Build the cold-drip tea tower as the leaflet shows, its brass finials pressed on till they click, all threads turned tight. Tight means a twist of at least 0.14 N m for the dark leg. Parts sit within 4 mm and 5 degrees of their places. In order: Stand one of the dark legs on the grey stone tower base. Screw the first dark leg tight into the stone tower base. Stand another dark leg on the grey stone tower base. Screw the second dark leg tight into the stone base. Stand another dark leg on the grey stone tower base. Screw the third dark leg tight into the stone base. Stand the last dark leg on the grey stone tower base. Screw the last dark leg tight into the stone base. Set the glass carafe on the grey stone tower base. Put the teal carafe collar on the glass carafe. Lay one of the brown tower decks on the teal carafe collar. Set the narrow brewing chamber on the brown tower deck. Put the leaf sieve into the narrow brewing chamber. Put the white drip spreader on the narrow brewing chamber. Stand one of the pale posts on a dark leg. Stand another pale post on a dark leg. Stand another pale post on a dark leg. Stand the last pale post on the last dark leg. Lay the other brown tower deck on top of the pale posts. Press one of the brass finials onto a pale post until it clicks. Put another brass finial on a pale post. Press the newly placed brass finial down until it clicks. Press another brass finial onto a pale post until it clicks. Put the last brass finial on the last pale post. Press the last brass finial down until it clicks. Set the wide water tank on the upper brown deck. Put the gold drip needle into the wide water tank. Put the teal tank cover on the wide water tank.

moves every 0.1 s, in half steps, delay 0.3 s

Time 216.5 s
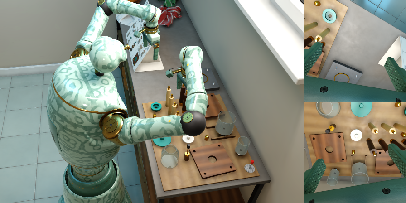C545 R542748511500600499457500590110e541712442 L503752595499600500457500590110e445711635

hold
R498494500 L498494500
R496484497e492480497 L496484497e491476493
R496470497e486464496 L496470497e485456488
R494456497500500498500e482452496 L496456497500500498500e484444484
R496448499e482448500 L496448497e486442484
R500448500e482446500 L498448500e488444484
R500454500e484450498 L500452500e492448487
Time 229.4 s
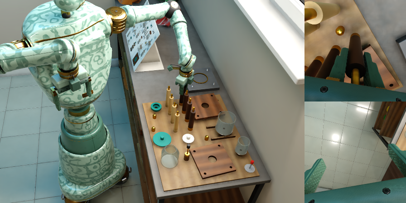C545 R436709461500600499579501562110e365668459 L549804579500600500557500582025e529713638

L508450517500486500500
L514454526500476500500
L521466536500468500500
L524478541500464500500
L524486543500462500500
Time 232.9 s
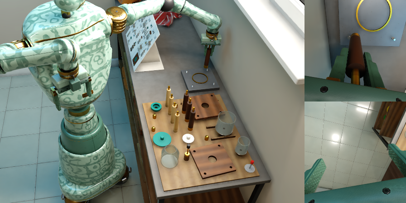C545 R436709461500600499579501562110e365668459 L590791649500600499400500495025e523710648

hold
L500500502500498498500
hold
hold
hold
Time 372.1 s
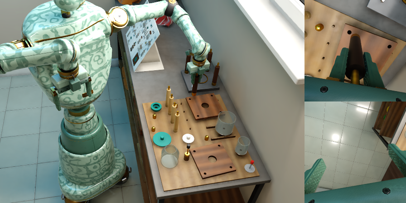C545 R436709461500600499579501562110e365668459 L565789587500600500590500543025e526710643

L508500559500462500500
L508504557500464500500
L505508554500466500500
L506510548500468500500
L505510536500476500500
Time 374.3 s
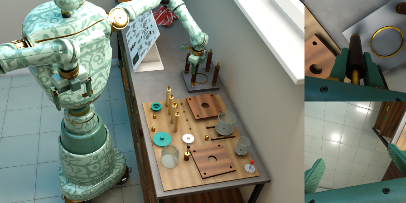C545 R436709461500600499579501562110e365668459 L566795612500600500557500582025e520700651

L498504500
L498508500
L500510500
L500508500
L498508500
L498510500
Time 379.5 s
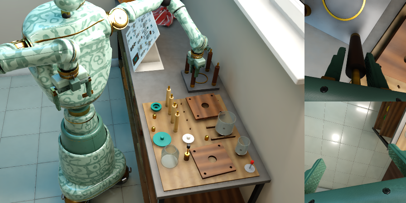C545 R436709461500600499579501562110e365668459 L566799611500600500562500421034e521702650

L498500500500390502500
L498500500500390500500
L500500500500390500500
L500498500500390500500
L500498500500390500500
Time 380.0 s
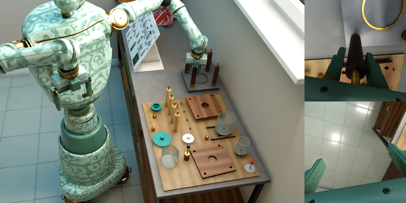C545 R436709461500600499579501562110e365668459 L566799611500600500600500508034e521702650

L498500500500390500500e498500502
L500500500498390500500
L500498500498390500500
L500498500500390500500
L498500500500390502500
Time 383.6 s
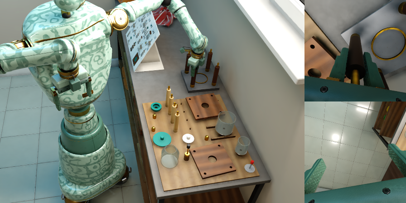C545 R436709461499600499579501562110e365668459 L566799611500600500573500568025e521702650

L498500500500612500500
L498500500500612500500
L498500500500610500500
L498500500500610500500
L498500500500612500500
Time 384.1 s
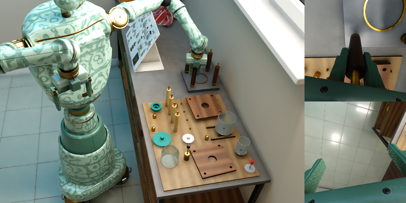C545 R436709461499600499579501562110e365668459 L566799611499600500597501475025e521703650

L498500500500612500500
L498500500500612500500
L498500500500612500500
L498500500500612500500
L498500500500610500500
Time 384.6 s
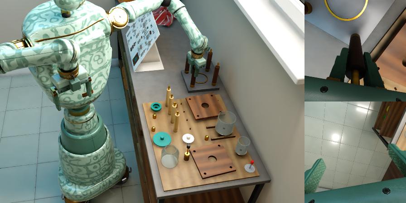C545 R436709461500600499579501562110e365668459 L566799611499600500531500405025e521703650

L498500500500610500500e497506504
L498500500500604500500
L498500500500568500500
L498500500498526500500
hold
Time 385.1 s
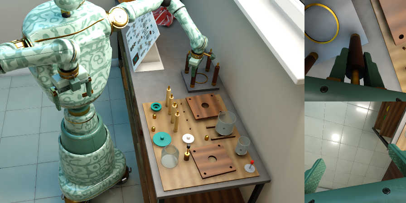C545 R436709461499600499579501562110e365668459 L566799611500600500437500422025e521704651

hold
L498500500500500500510
L498500500500500500509
hold
hold
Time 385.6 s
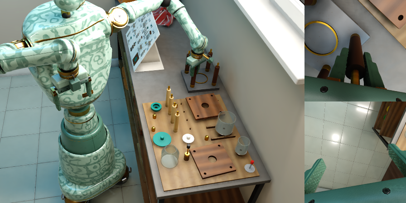C545 R436709461500600499579501562110e365668459 L566799611500600500423500437026e521704651

L500498500498492500500
L500498500498454500500
L500500500500414500500
L500500500500394500500
L500498500500390500500
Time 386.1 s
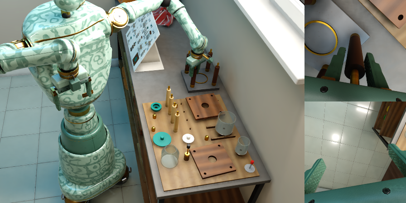C545 R436709461500600499579501562110e365668459 L566799611499600500426499433034e520703651

L500498502500388500500
L500500500500388500500
L500500500500390500500
L500498500500390502500
L498498500500388502500
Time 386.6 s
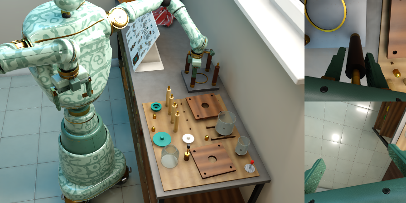C545 R436709461500600499579501562110e365668459 L566799611500600500512500401034e521703650

L498500500500388500500e498502502
L498500500500388500500
L500498500500390500500
L500498500500388500500
L500500500500390500500
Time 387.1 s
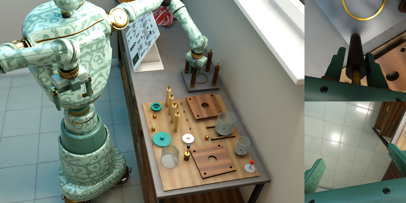C545 R436709461500600499579501562110e365668459 L566799611500600500590500457034e521703650

L500500500500388502500
L500500500500388502500
L500500500500388500500
L498498500500390500500
L498498500498390500500
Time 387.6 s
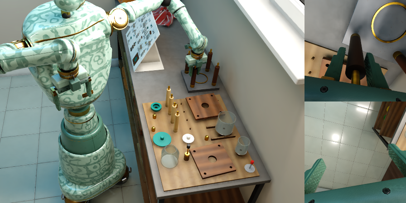C545 R436709461500600499579501562110e365668459 L566799611499600500585500553034e521702649

L498498500498388500500e498500502
L500500500500388500500
L500500500500390500500
L500500502500390500500
L498498502500388500500
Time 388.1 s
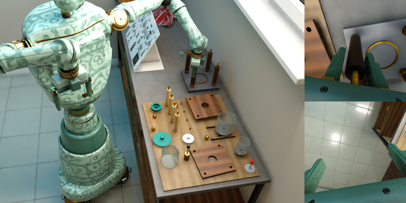C545 R436709461500600499579501562110e365668459 L566799611500600500501500600034e521702649

L500498500500388500500
L500500500500388500500
L500500500498388500500
L498498500498396500500
L498498500500432500500
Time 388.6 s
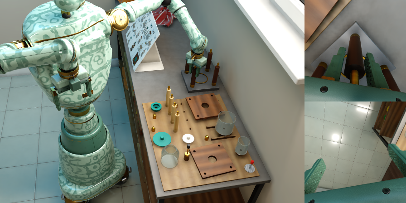C545 R436709461500600499579501562110e365668459 L566799611500600500417500555034e522701649

hold
hold
L500500500500500500481
hold
hold
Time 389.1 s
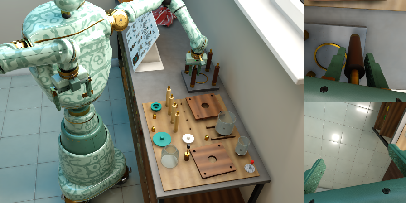C545 R436709461500600499579501562110e365668459 L566799611500600500400500498034e522700648

hold
L498500500500508500500e499508504
L498500500500546500500
L498500500500586500500
L498500500500606500500
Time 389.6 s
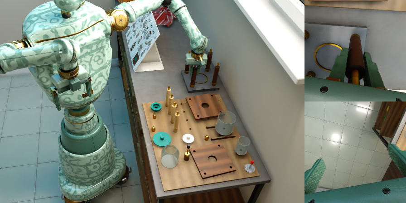C545 R436709461499600499579501562110e365668459 L566799611500600500400500500025e522701649

L498500500500610500500
L498500500500612500500
L498500500500612500500
L500500500500612500500
L500500500500612500500
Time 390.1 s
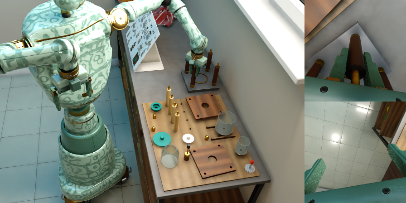C545 R436709461499600499579501562110e365668459 L566799611499600500436500577025e522701649

L500500500500612498500
L500500500500610498500
L500500500500610498500
L500500500500612498500
L500500500500612500500
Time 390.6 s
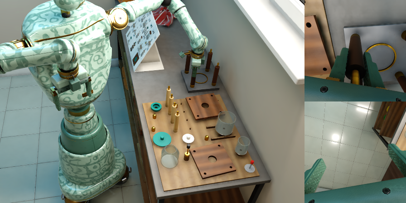C545 R436709461500600499579501562110e365668459 L566799611499600500531500595025e521702649

L500500500500612500500e497506504
L498500500500612498500
L498500500500610500500
L498500500500610500500
L498500500500612500500
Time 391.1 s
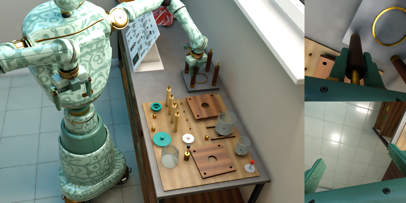C545 R436709461500600499579501562110e365668459 L566799611499600500597500525025e521703650

L500500500500612500500
L498500500500612500500
L498500500500610500500
L498500500500612500500
L498500500498612500500
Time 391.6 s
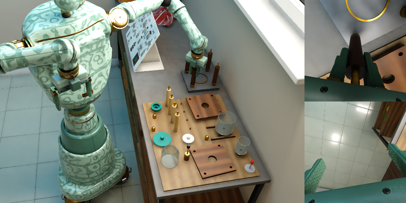C545 R436709461500600499579501562110e365668459 L566799611499600500573501432025e521703650

L498500500500612500500
L498500500500612500500
L498500500500612500500e497504504
L498500500500610500500
L498500500500604500500
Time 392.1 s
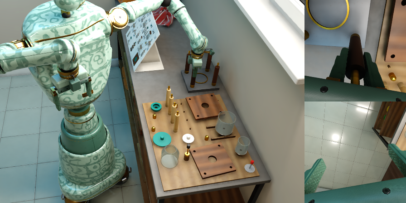C545 R436709461499600499579501562110e365668459 L566799611499600500481500402025e521703650

L498500500498566500500
L498500500498526500500
hold
hold
L498500500500500500510
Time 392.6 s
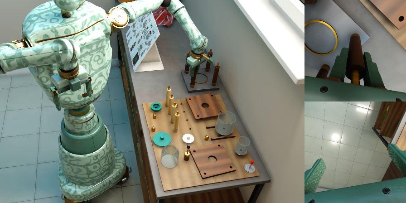C545 R436709461500600499579501562110e365668459 L566799611499600500423500436025e521704650

L498500500500500500509
hold
L500498500498498500500
L502498500498492500500
L500498500500454500500
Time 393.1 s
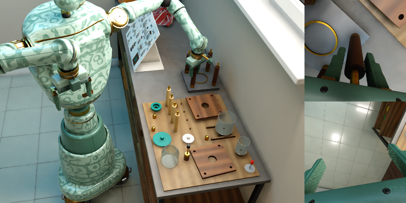C545 R436709461500600499579501562110e365668459 L566799611499600500422500437034e521704650

L500500500500414500500
L500500500500394500500
L500500502500388500500
L500498500500388500500
L498498500500390500500
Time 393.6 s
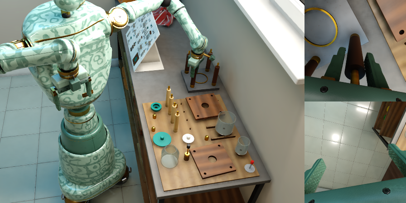C545 R436709461500600499579501562110e365668459 L566799611499600500463499407034e521703650

L498498500500388500500
L500500500500388500500e498502502
L500500500500390502500
L500500500500390502500
L498500502500388500500
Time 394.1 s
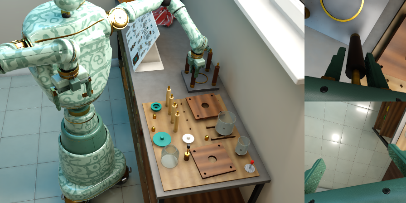C545 R436709461500600499579501562110e365668459 L566799611500600500559500419034e521703650

L498498500500388500500
L500498500500390500500
L500500500500390500500
L500500500500390500500
L498500500500388502500
